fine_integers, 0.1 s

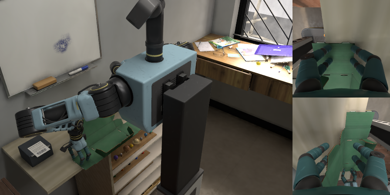R 427 -131 980, -8 17 -98, -100 -1 8, 56, tips 19 -36 131, 19 36 131, -19 36 131, -19 -38 131. L 364 189 867, 0 0 -100, 100 0 0, 45, tips 18 30 131, 19 -31 131, -19 -31 131, -19 32 131. Base. Camera -526 713 1865, 55 -63 -55, -76 -65 0
42697,-13110,98036,-21635,21677,2769,5616,1867,-3622,13068,1857,3614,13111,-1857,3608,13075,-1857,-3789,13096,36406,18872,86738,-22236,-22175,-18,4459,1833,3023,13100,1857,-3056,13111,-1857,-3078,13095,-1857,3155,13098,0,0,0

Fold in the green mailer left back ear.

37268,-13079,98911,-21518,21492,2459,5635,1867,-3602,13076,1857,3631,13142,-1857,3607,13081,-1857,-3535,13025,36317,18983,86010,-22172,-22258,12,4483,1858,3073,13121,1857,-3113,13131,-1857,-3216,13185,-1857,2869,13103,-5,-2,0
